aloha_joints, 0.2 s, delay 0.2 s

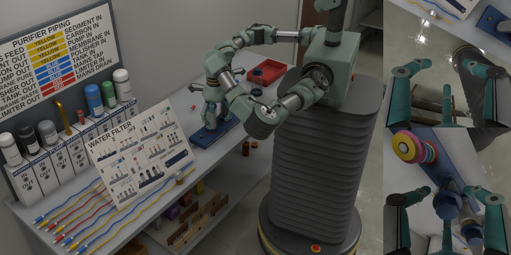R joints 85 3 -82 89 -137 121 124, 463 67 964, 0 -1 -100, -18 98 -1, 73, tips 0 -45 146, 39 22 146, -39 23 147. L joints 131 79 -104 115 -127 141 -66, 346 434 1121, 1 0 -100, 64 -77 1, 69, tips 0 43 147, 37 -21 147, -37 -21 147. Torso joints 374. Base. Camera -178 1556 2017, 39 -69 -60, -89 -45 -6
[2.283, 1.380, -1.820, 2.010, -2.211, 2.462, -1.160, 0.49, 0.000, 0.043, 0.147, 0.037, -0.021, 0.147, -0.037, -0.021, 0.147, 1.481, 0.053, -1.435, 1.554, -2.391, 2.108, 2.158, 0.51, 0.000, -0.045, 0.146, 0.039, 0.022, 0.146, -0.039, 0.023, 0.147, 0.374, 0.000, 0.000, 0.000]

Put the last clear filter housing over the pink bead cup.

[2.283, 1.380, -1.820, 2.010, -2.211, 2.462, -1.160, 0.49, 0.000, 0.043, 0.147, 0.037, -0.022, 0.147, -0.037, -0.022, 0.147, 1.558, 0.058, -1.412, 1.554, -2.340, 2.154, 2.123, 0.52, 0.000, -0.044, 0.146, 0.039, 0.022, 0.146, -0.039, 0.023, 0.147, 0.374, 0.000, 0.000, 0.000]
